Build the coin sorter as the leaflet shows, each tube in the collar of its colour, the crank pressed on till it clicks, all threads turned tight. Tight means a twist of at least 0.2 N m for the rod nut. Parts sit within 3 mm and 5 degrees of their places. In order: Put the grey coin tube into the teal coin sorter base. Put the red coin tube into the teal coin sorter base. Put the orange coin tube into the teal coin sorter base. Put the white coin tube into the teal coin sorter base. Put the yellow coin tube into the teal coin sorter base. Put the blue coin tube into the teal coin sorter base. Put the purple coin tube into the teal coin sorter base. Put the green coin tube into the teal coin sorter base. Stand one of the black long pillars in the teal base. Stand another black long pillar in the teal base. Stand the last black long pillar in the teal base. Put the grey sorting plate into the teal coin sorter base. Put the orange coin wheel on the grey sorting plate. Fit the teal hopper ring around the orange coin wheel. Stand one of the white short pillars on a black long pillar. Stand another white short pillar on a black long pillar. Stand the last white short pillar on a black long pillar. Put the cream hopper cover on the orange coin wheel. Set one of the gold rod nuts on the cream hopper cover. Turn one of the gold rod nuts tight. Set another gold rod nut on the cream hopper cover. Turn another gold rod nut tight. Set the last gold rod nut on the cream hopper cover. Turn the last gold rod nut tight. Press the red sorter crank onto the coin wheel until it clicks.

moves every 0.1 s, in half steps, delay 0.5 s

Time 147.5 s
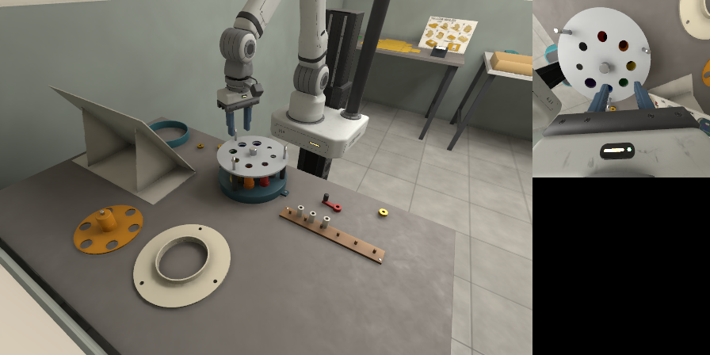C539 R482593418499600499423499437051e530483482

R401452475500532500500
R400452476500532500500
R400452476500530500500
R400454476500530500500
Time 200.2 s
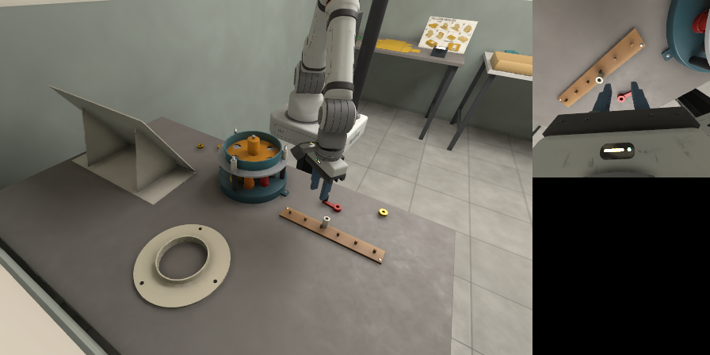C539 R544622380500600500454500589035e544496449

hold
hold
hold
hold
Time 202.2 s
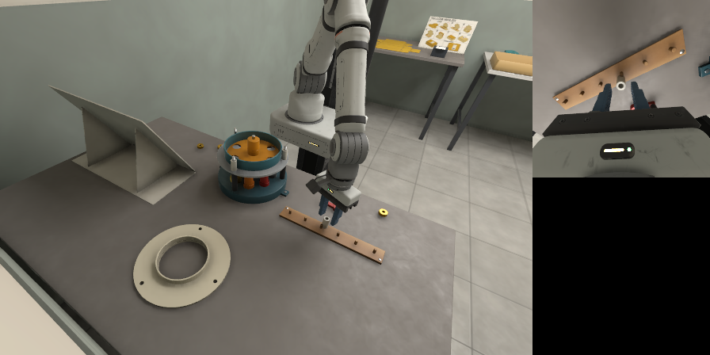C539 R551634371500600500440500580035e548507436

hold
hold
R500498500500500500474
hold
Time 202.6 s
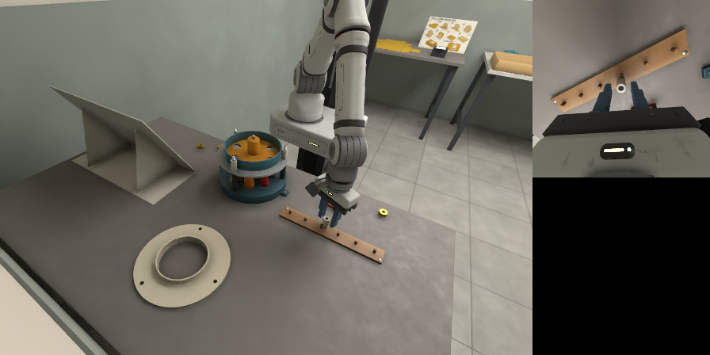C539 R551636371500600500440500580030e548508434

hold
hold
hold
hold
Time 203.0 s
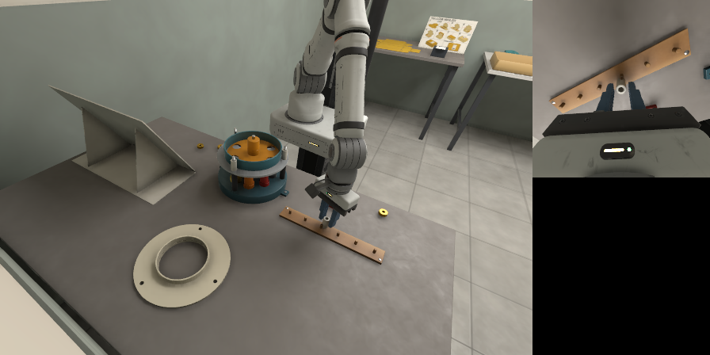C539 R551637371500600500440500580022e548509434

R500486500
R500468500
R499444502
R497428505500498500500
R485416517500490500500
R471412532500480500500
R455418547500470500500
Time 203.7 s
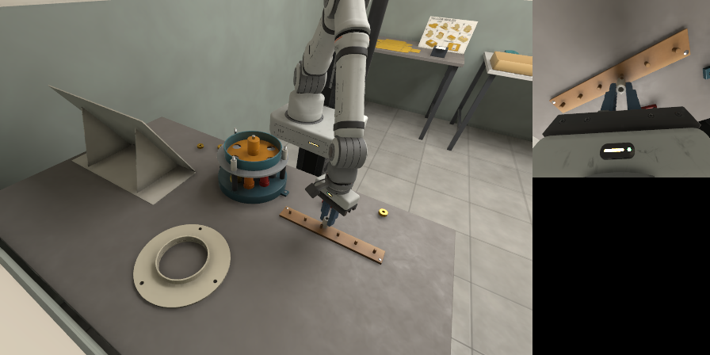C539 R551636371500600500440500580016e548509434

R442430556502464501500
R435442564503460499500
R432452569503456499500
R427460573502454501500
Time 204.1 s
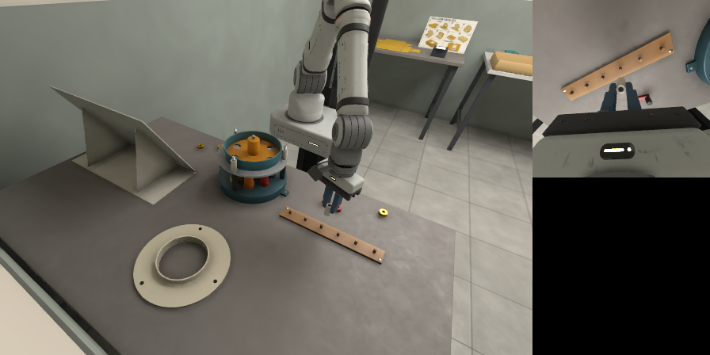C539 R549622372500600499438500578017e547501442

R427464573501452503500
R427466573502452501500
R427466573502454501500
R425466574500454500500
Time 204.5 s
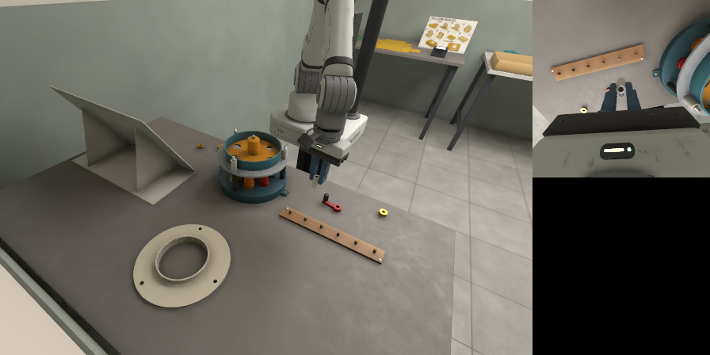C539 R538607383500600499421501561016e543491458

R426466575500452500500
R427466573502452501500
R426466572501452503500
R426468572502452501500
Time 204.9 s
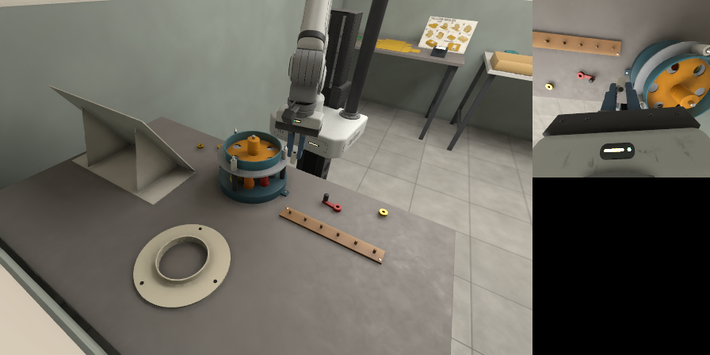C539 R523599398500600499405500530016e539485473

R425472574502452501500
R424482575502452501500
R424494575502452501500
R430514569502456501500
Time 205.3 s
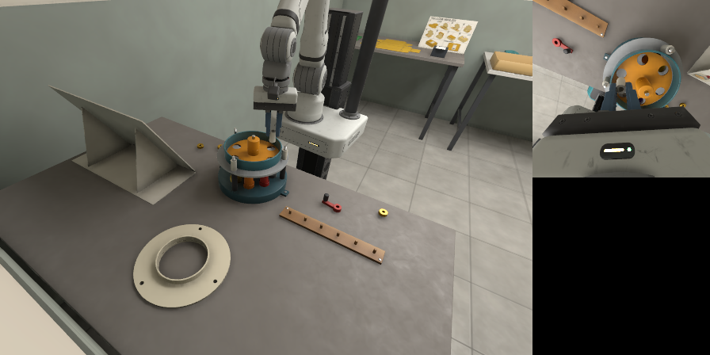C539 R507591413500600499400500497016e538481486

R440532557501462503500
R458546538499474502500
R478550521500486500500
R490542508502494501500
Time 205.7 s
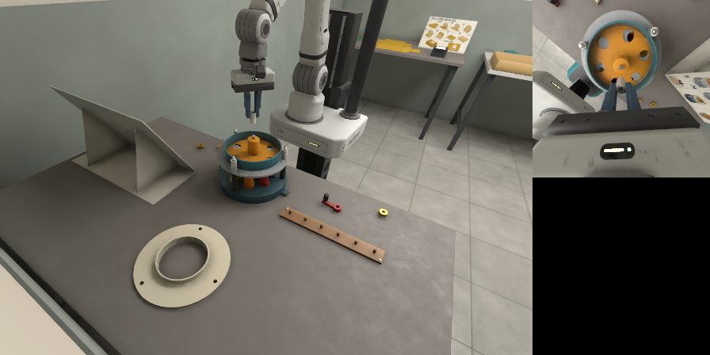C539 R492586429500600499407500463016e538480495

R496528502
R500514500
hold
hold
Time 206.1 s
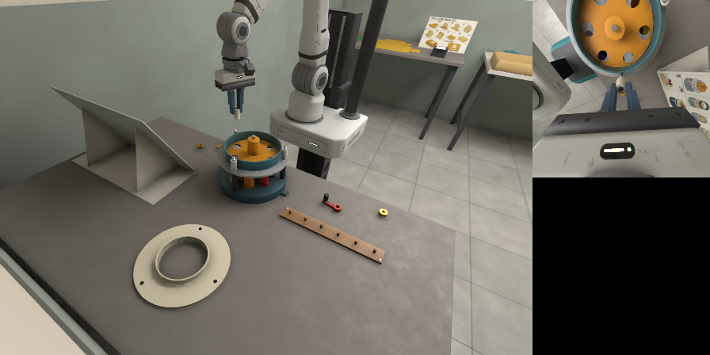C539 R479591441500600498421499439016e535480495

hold
R500502500
R500506500
R499508502
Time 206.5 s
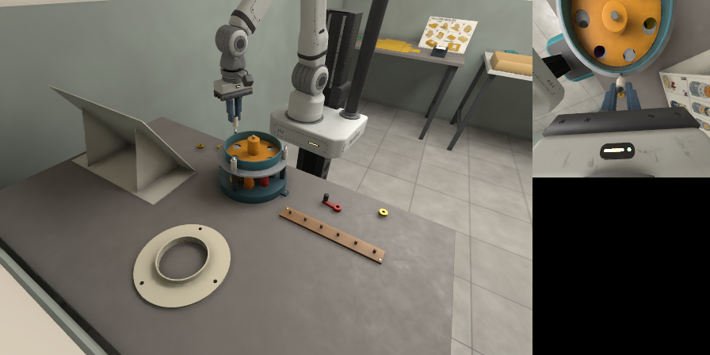C539 R478598442500600499422499437016e532481492

R499508502
R500510500
R500510500
R500510500
R500508500498500499500
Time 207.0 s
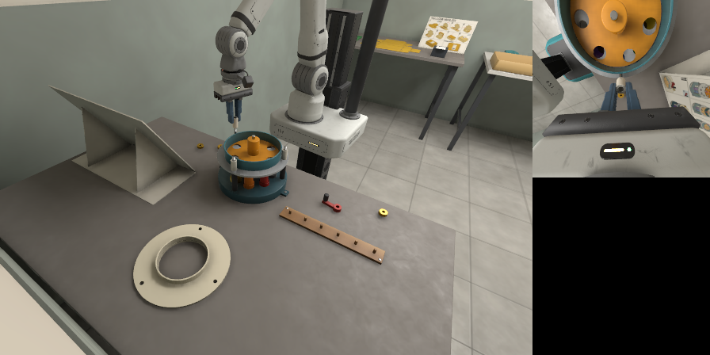C539 R478598442499600499422499437016e532481492

R500508500
R500510500
R500510500
R500510500
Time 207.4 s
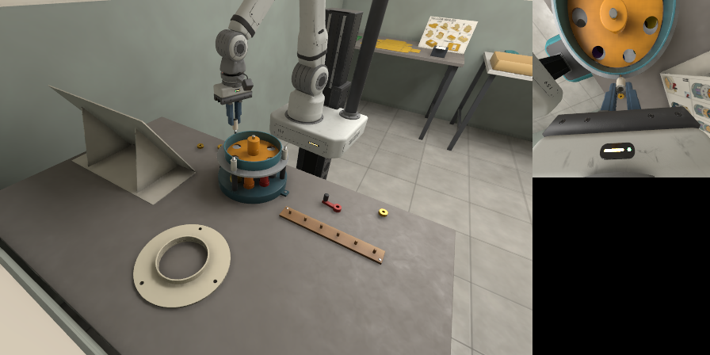C539 R478600442499600499422499437016e530481491

hold
R500500500
hold
hold
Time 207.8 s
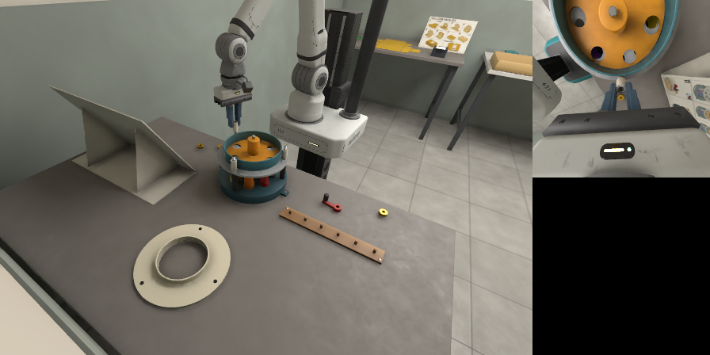C539 R478602442500600498422499437016e529482490

hold
hold
hold
hold
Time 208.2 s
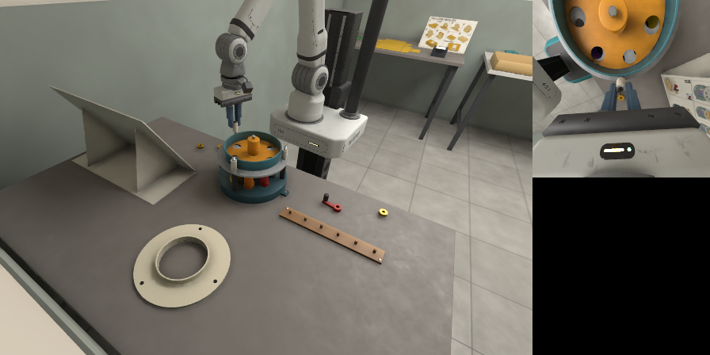C539 R478602442500600499422499437016e529482490

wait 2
R503502499
R504502500
R499502502
R495502501
R497500498
R501500494
R503500499
R501502503
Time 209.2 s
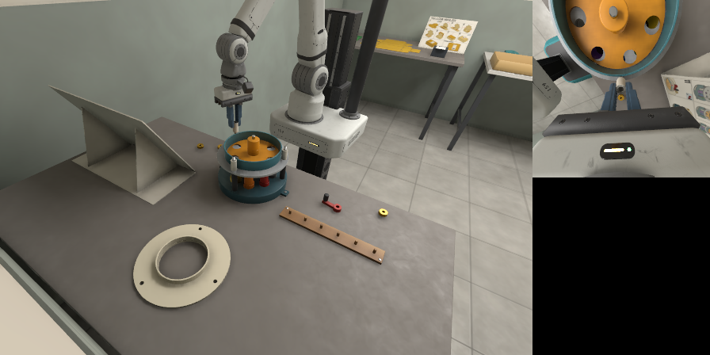C539 R478602442500600498422499437016e530482490

R497502501
R495500497
R498500496
R501502498
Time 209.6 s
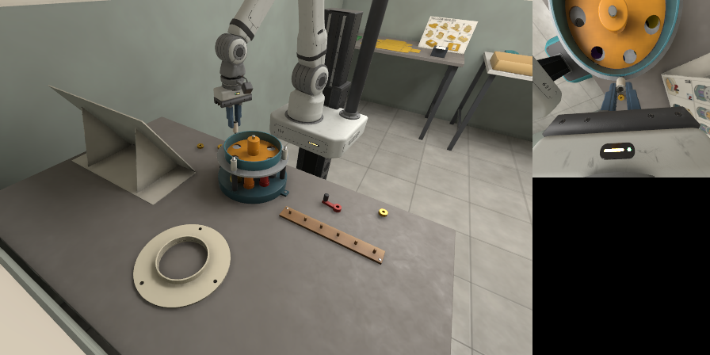C539 R478603442500600499422499437016e529482490

hold
hold
hold
R500512500
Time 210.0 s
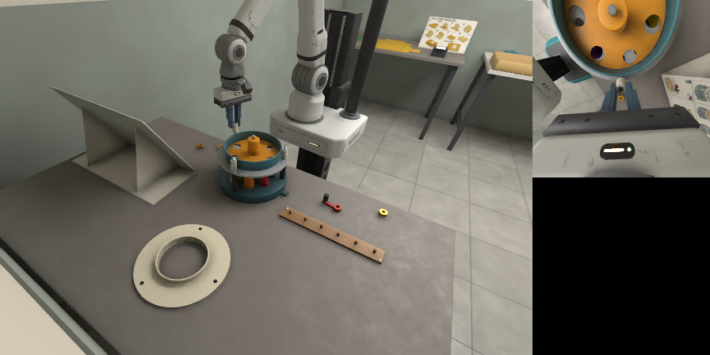C539 R478603442501600499422500437016e529482490

R500526500
R500534500
R500530500
R500522500
R500516500
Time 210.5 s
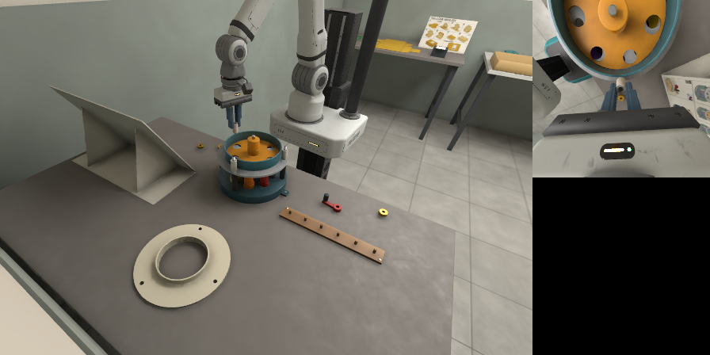C539 R478603442500600499422499437016e529482490

R500508500
hold
hold
R500500500500500500510
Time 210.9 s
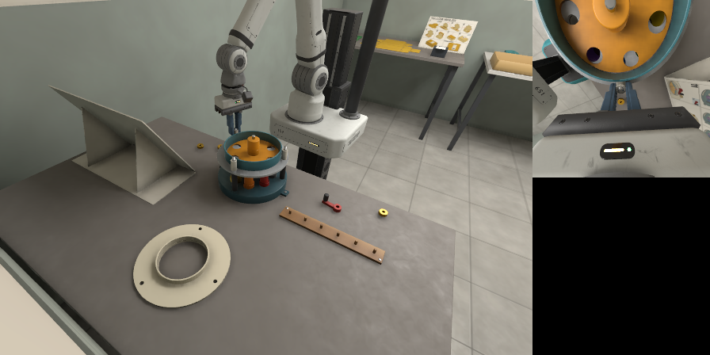C539 R478610442500600498422499437016e525483487

R500500500500500500507
hold
hold
R500492500
R500480500
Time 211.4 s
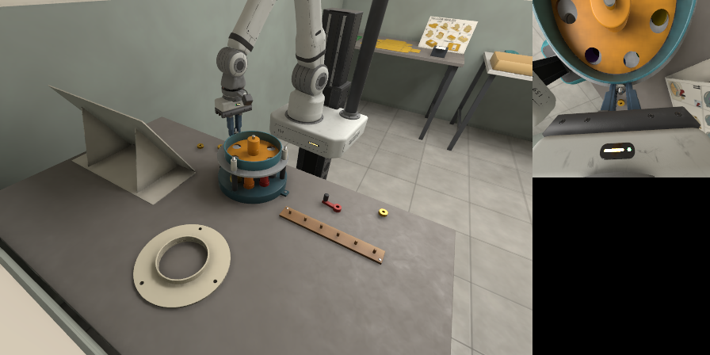C539 R478611442500600498422499437016e524483486

R498460496
R496440488
R487434468500500500497
R475440440
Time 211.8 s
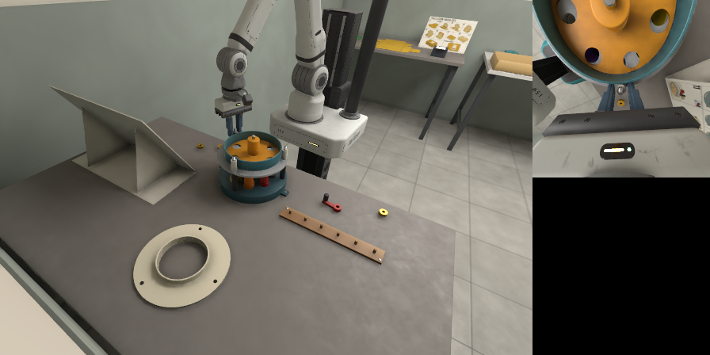C539 R478611442500600499422499437023e524484486

R469460416
R468484403
R470506400500502500500
R473522399500502500500
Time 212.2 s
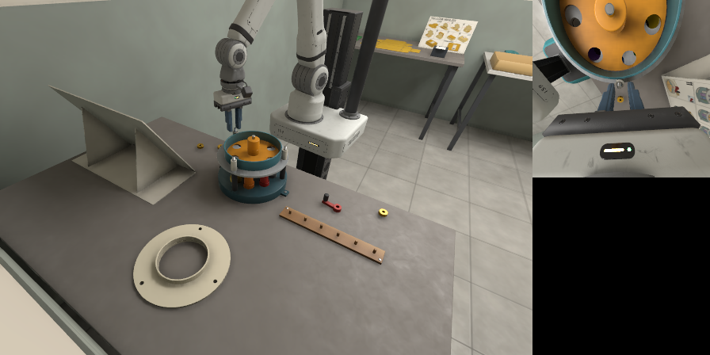C539 R477604441500600498422499437023e528482489

R477532399
R482538400500502500500
R486540400
R489540399
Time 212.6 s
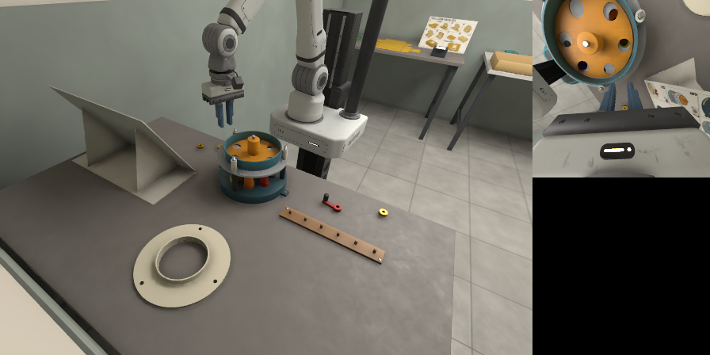C539 R472595425500600499422499437020e525484483

R492540399
R496540399
R500540400500502500500
R503540399
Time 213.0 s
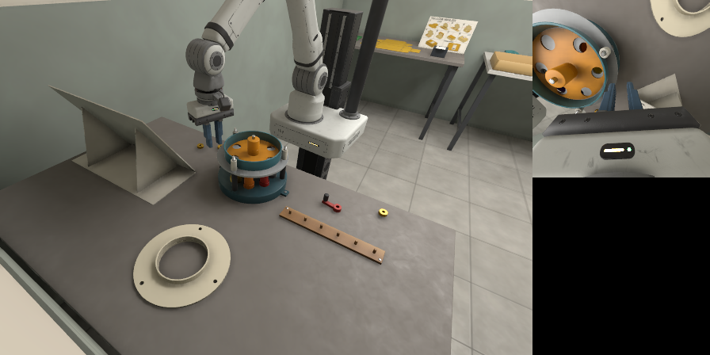C539 R467601404500600500421500438020e516492467

R507542401
R509548405
R511554413
R512560423497502501500
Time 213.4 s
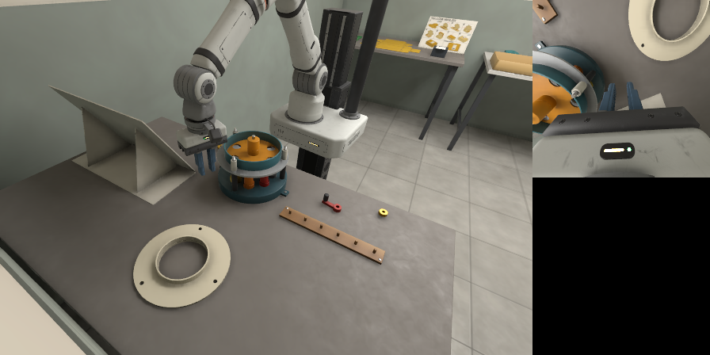C539 R466609383500600500421500439020e510503451

R508560441
R507556462
R504546482
R502532492
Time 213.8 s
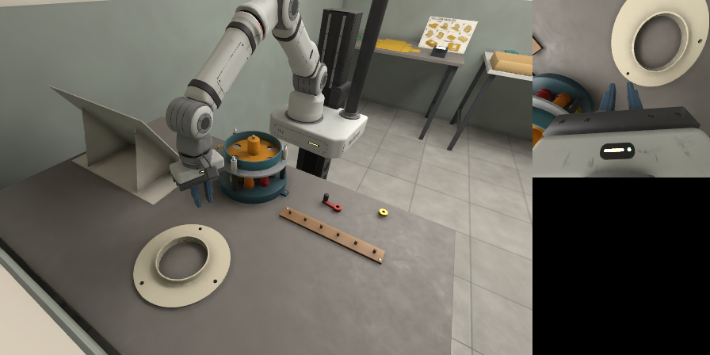C539 R467618362500600501421501439020e507518436

R498518499
R499508502
hold
hold
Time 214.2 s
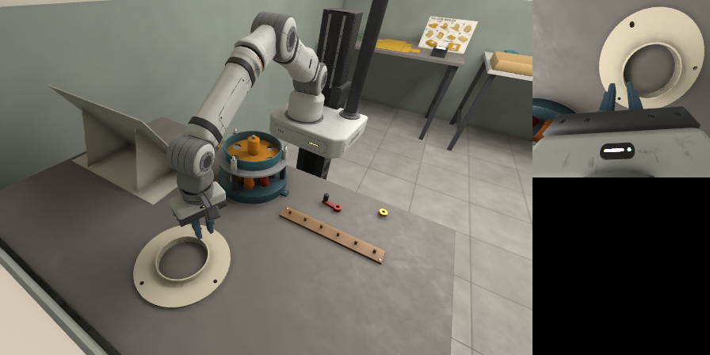C539 R469629350500600500420500440020e506533426

R500500500
hold
hold
hold
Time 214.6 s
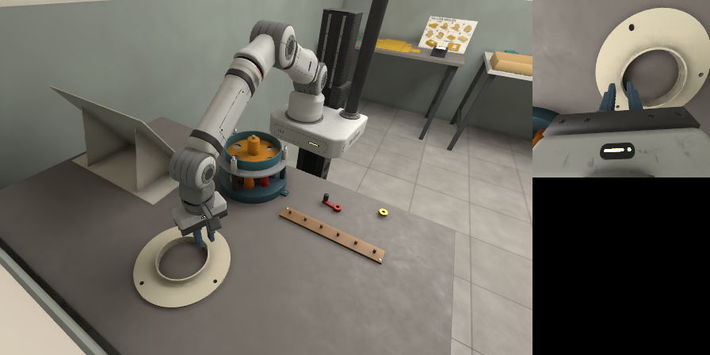C539 R469635348500600500420500440020e506536424

R500502500
R499506502502502501500
R497508501
R497510501
R497510501
R499510502
R500510500
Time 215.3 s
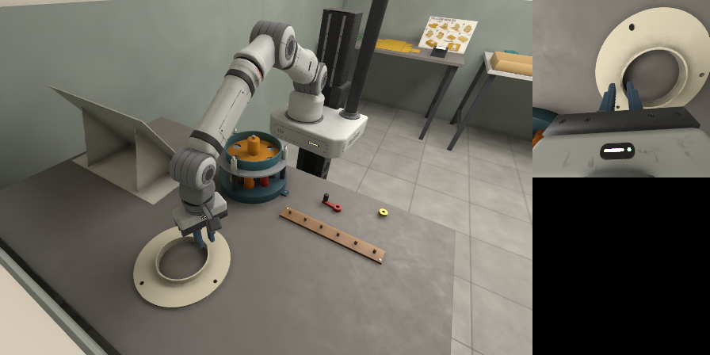C539 R469636348500600500420500440020e506536424

R500510500
R500512500500500500492
R502512501
R502508501
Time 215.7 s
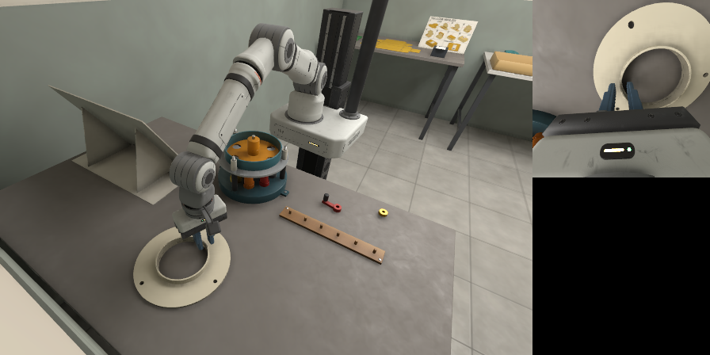C539 R469638349500600500420500441020e505537424

hold
R500500500
R500500500500500500488
hold
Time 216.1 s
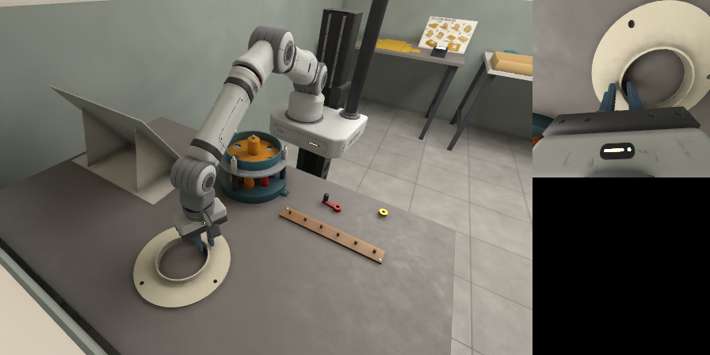C539 R469641349500600500420500441016e505538423

hold
hold
hold
hold
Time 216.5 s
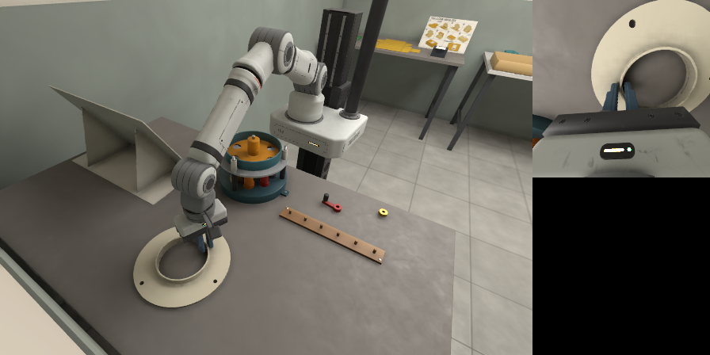C539 R469641349500600500420500441008e505539423

R500484500
R500466500
R500440500
R499420502
R500400500
R501392503500502500500
R511394516500512500500
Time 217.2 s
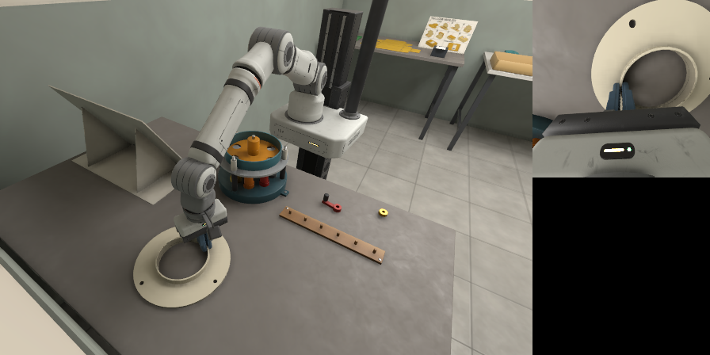C539 R469641349500600500420500441004e505539423

R520404533499524502500
R527422544499532502500
R530440551500536500500
R530456554500538500500
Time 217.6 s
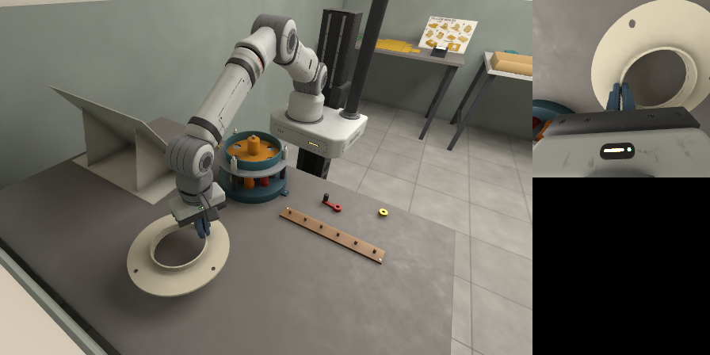C539 R469625349500600500420500441004e507531426

R532462552500540500500
R532466552500538500500
R532472552500538500500
R532478552500538500500
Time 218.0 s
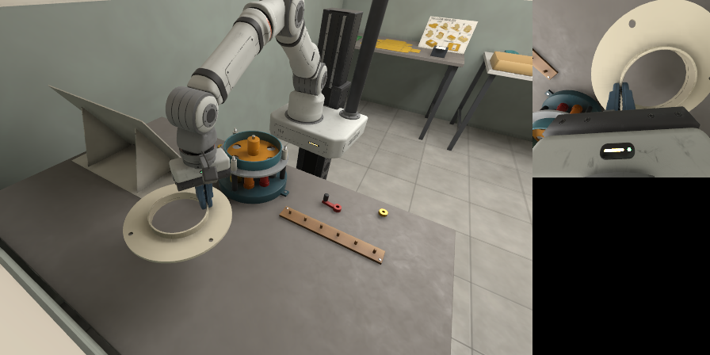C539 R472606354500600500412500453004e511518434

R532480552500538500500
R532482552502538501500
R530482554502538501500
R530482554499538502500
